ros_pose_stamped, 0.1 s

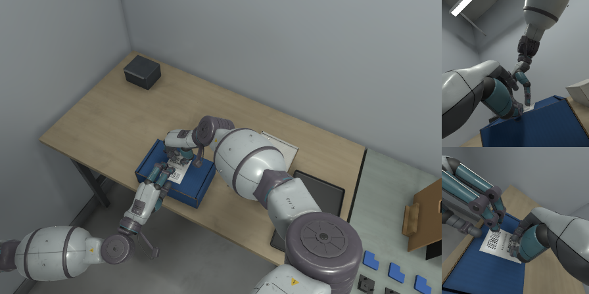R 714 66 105, 0 1 -100, 3 100 1, 15, tips 24 42 152, 30 76 153, 6 78 154. L 619 51 130, 91 1 -42, -41 -11 -90, 43, tips 21 -26 153, 30 -89 155, 6 -89 154. Base. Camera 284 -232 987, 52 18 -84, 45 -89 8
right_pose: {position: {x: 0.7143, y: 0.0663, z: 0.1047}, orientation: {x: 0.017, y: 1.000, z: 0.004, w: 0.000}}
right_gripper: {position: 0.0146}
right_thumb: {thumb_x: 0.0238, thumb_y: 0.0422, thumb_z: 0.1516}
right_index: {index_x: 0.0297, index_y: 0.0763, index_z: 0.1535}
right_middle: {middle_x: 0.0061, middle_y: 0.0782, middle_z: 0.1536}
left_pose: {position: {x: 0.6185, y: 0.0509, z: 0.1304}, orientation: {x: -0.630, y: 0.558, z: -0.401, w: 0.363}}
left_gripper: {position: 0.0427}
left_thumb: {thumb_x: 0.0211, thumb_y: -0.0264, thumb_z: 0.1535}
left_index: {index_x: 0.0302, index_y: -0.0894, index_z: 0.1546}
left_middle: {middle_x: 0.0062, middle_y: -0.0894, middle_z: 0.1542}
base: {forward: 0.0000, left: 0.0000, turn_left: 0.000}

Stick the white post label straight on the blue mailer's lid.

right_pose: {position: {x: 0.7139, y: 0.0646, z: 0.0929}, orientation: {x: 0.016, y: 1.000, z: 0.001, w: 0.001}}
right_gripper: {position: 0.0203}
right_thumb: {thumb_x: 0.0218, thumb_y: 0.0377, thumb_z: 0.1526}
right_index: {index_x: 0.0298, index_y: 0.0780, index_z: 0.1541}
right_middle: {middle_x: 0.0061, middle_y: 0.0792, middle_z: 0.1543}
left_pose: {position: {x: 0.6140, y: 0.0515, z: 0.1310}, orientation: {x: -0.630, y: 0.559, z: -0.400, w: 0.362}}
left_gripper: {position: 0.0425}
left_thumb: {thumb_x: 0.0210, thumb_y: -0.0260, thumb_z: 0.1535}
left_index: {index_x: 0.0302, index_y: -0.0895, index_z: 0.1545}
left_middle: {middle_x: 0.0062, middle_y: -0.0895, middle_z: 0.1541}
base: {forward: -0.0003, left: 0.0000, turn_left: 0.000}
